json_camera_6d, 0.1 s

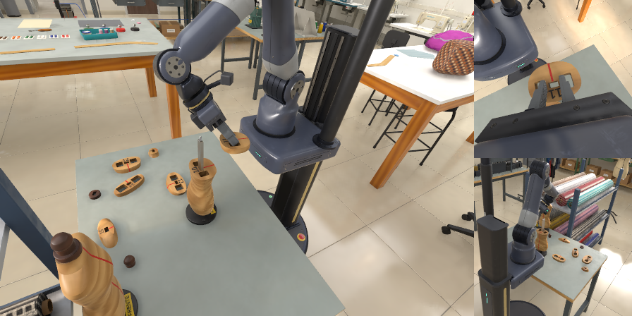R -14 -55 627, 56 63 54, 25 49 -83, 27. Base. Camera 1448, 9 -76 -65
{"arm": {"position": [-0.014, -0.055, 0.627], "rotation": [0.788, -0.604, -0.120, 0.251, 0.493, -0.833], "gripper": 0.027}, "base": [0.000, 0.000, 0.000]}

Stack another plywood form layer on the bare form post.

{"arm": {"position": [-0.021, -0.063, 0.624], "rotation": [0.789, -0.604, -0.118, 0.275, 0.517, -0.810], "gripper": 0.000}, "base": [0.000, 0.000, 0.000]}
